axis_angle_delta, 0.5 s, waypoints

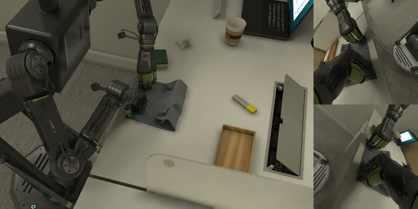R 297 26 767, 10 2 -99, 10 99 3, 15, tips 13 27 126, 21 56 126, 4 60 126, -12 58 122, -28 63 110. L 290 194 766, 9 0 -100, -21 98 -2, 21, tips 14 -23 125, 21 -58 126, 4 -60 125, -12 -60 122, -27 -61 109. Base. Camera 665 -1166 2020, -16 70 -70, 96 27 5

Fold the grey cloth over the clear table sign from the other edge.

right position: 0.0 0.7 -0.5; rotation: 0.78 0.62 0.03 0.4; gripper: 0.0; thumb: 0.2 1.6 -0.1; index: 0.0 -0.9 -0.1; middle: 0.0 -1.2 0.0; ring: 0.0 -1.1 0.0; little: 0.0 -1.2 0.0
left position: 0.2 -0.7 -0.5; rotation: -0.99 0.06 -0.13 0.7; gripper: 0.0; thumb: 0.2 -1.3 -0.1; index: 0.0 1.1 -0.2; middle: 0.0 1.1 -0.1; ring: 0.0 1.0 0.0; little: 0.0 1.2 0.0
base: 0.0 0.0 0.0
